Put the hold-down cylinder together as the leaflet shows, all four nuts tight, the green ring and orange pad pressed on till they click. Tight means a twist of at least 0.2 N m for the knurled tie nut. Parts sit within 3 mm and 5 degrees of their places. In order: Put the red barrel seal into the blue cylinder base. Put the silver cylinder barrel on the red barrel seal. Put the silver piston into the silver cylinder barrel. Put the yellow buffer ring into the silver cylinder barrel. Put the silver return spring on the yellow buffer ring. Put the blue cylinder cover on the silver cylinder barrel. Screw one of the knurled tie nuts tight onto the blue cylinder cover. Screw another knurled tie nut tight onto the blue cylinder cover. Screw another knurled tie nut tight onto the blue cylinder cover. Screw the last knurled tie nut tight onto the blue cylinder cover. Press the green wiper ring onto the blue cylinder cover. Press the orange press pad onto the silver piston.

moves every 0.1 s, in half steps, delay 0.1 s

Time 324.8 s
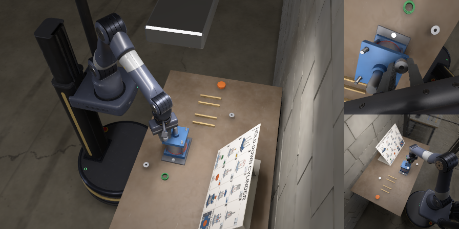C551 R479801461500600500408500460024e434696514

R497498500500606500500
R497498500500608500500
R497498500500610500500
R497498500500610500500
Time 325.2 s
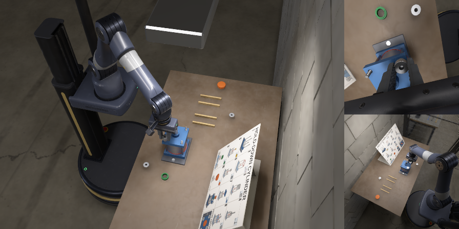C551 R479801461500600500408500540024e434696515

R497498500501610501500
R497498500501610501500
R497498500501608501500
R497498500501610501500
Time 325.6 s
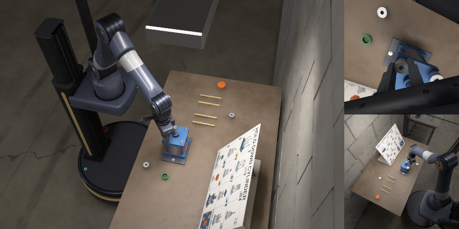C551 R479801461501600500467500595024e434696515

R497498500501610501500
R497498500501610501500
R497498500501610501500
R497498500501610501500
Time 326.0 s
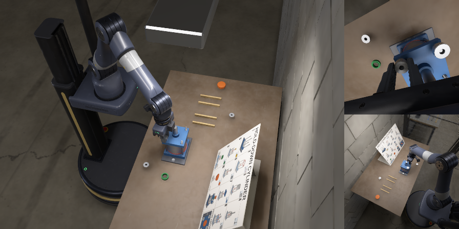C551 R479801461500600500547500588024e434696515

R497498500501608501500
R499498501500610500500
R499498501500610500500
R497498500500608500500
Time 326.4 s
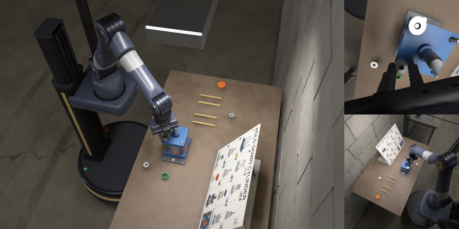C551 R479801461500600500597500525024e434696515

R497498500500610500500
R497498500500610500500
R499498501500610500500
R499498501500610500500
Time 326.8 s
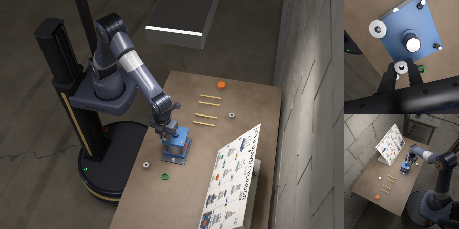C551 R479801461500600500584500446023e434696515

R499498501501610501500
R499498501501594501500
R499498501499468499500
R499498501499432499500
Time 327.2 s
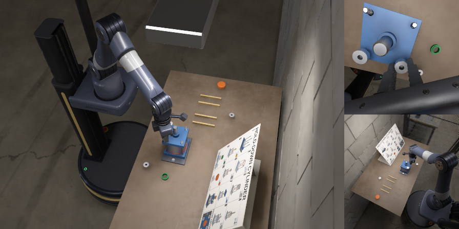C551 R479801461500600500523500403023e434696514

hold
hold
hold
R499498501500498500513
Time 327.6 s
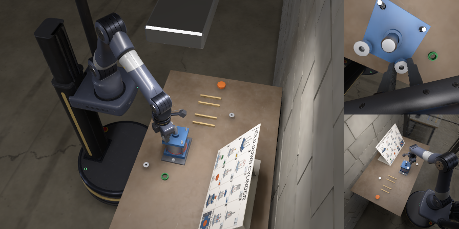C551 R479801461500600500550500414023e434696515

hold
hold
hold
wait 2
R500492500
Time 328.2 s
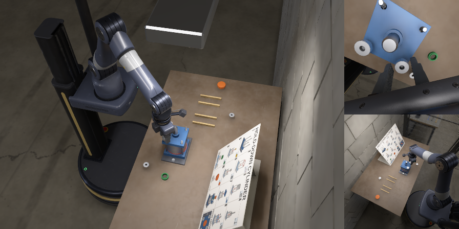C551 R479801461500600500551500414036e434696515

R500484500
R497474500
R497470500
R497476500500498500500
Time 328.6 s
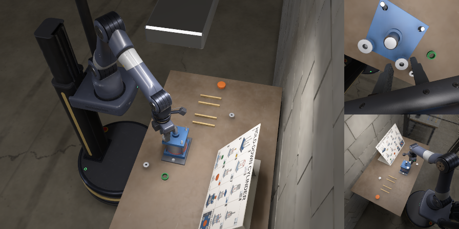C551 R479797461500600500551500414036e433695516

R497488500500496500514
R494494498500494500500
R491498495500492500500
R482506487500484500500
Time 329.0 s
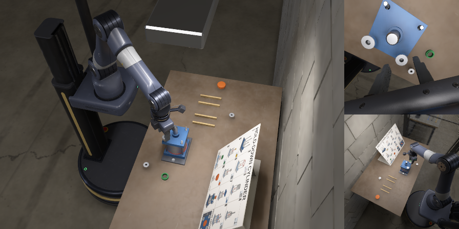C551 R478794461500600500553500415046e432694517

R472514480500476500500
R469520481500468500500
R471522482500464500500
R476524484500464500500
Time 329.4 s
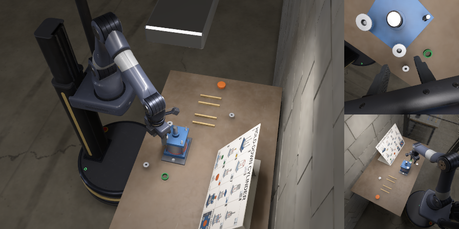C551 R473798456500600500570500428050e430695515

R475524486500464500500
R478522486499464501500
R479520487499464501500
R481520488500464500500
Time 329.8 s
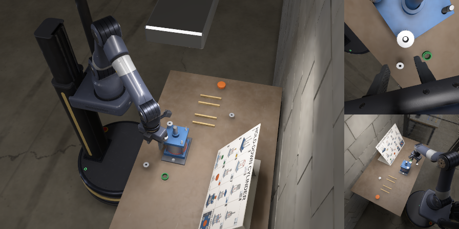C551 R468803453500600500587500450050e430696511

R481520488499464499500
R481522488500464500500
R481524488500464500500
R481524488500464500500
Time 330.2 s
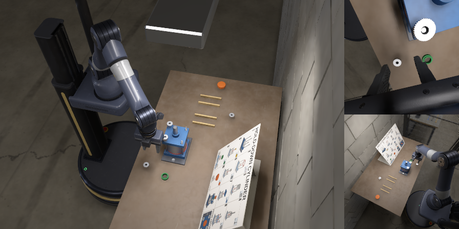C551 R464808450500600500597500476050e430698508

R478524489500464500500
R479528487500464500500
R479530487500466500500
R481528488499468499500
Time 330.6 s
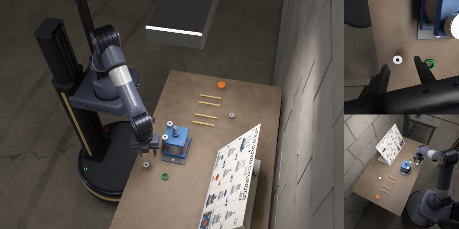C551 R460813448500600500600500499050e429700504

R482526490497472500500
R487524491499478501500
R490520494500484500500
R494512498
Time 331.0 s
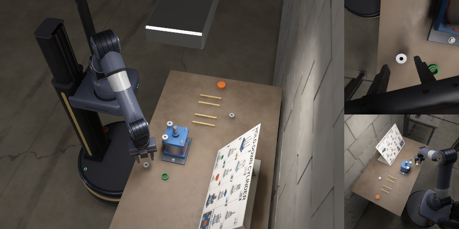C551 R457819445500600500598500521050e429702500

R497502500500498500500
hold
hold
R501508501
R503520500
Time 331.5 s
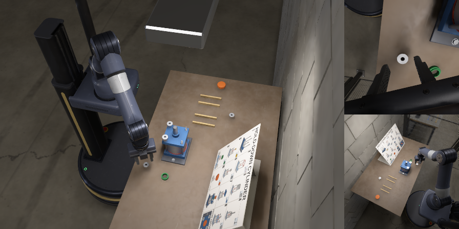C551 R456821445500600500597500524050e429703499

R503528500
R503532500
R501530501
R499524501
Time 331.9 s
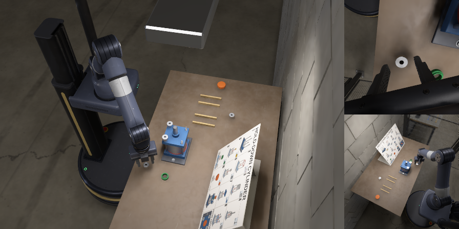C551 R457826444500600500597500524050e431706496

R499516501
R499512501
hold
hold
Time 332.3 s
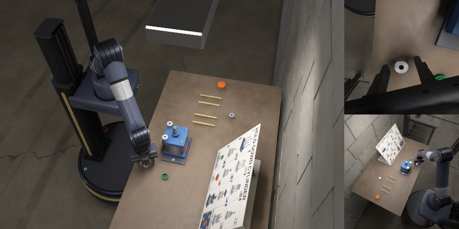C551 R456830445500600500597500524050e432708494

R500498500500500500462
hold
hold
hold
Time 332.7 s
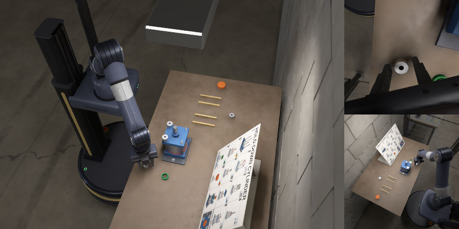C551 R457831444500600500597500524038e432708494

hold
hold
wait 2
R499484501
R499468501
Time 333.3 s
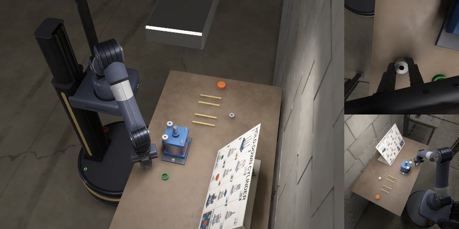C551 R457831444500600500597500524025e432708494

R499448501
R500432500
R499414501
R500406503500498500500
